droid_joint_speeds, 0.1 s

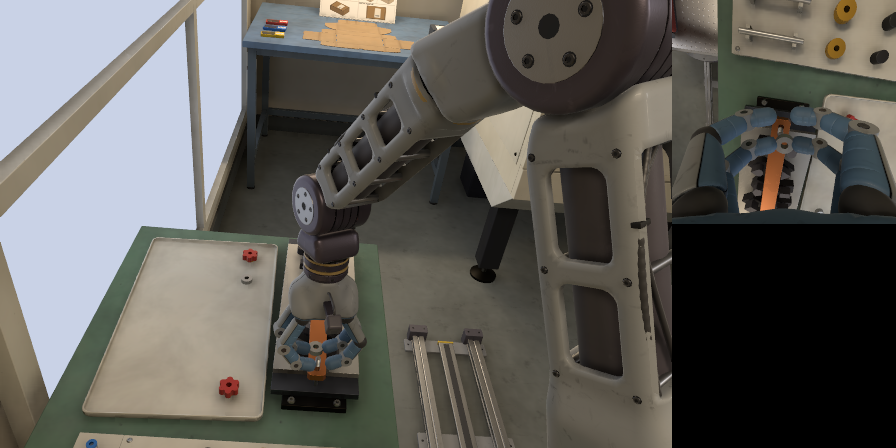R joints 56 20 124 6 43 -70, 533 -328 920, -1 14 -99, 99 16 1, 13, tips 18 -15 131, 18 14 131, -18 16 131, -18 -16 131. Torso joints 385. Base. Camera 577 201 1518, -7 -83 -56, -99 2 10

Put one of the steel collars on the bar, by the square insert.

[0.02, 0.01, 0.04, 0.00, -0.05, -0.02, 0.90, 0.000, 0.000, 0.000, 0.000, 0.000, 0.000, 0.000, 0.000, 0.000, 0.000, 0.011, -0.011, 0.000, 0.000, 0.000, 0.00]
